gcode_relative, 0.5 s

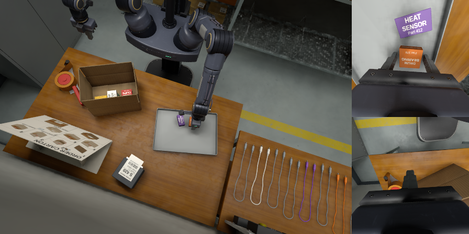R 282 -350 1022, 1 0 -100, 0 100 0, 0. L 495 326 821, 0 0 -100, -98 -18 0, 71. Base. Camera 888 269 1937, -33 -4 -94, -30 95 6

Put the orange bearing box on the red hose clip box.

T2 G91 G1 X0.0 Y0.0 Z0.0 A0.0 B0.0 C0.0 S65.2
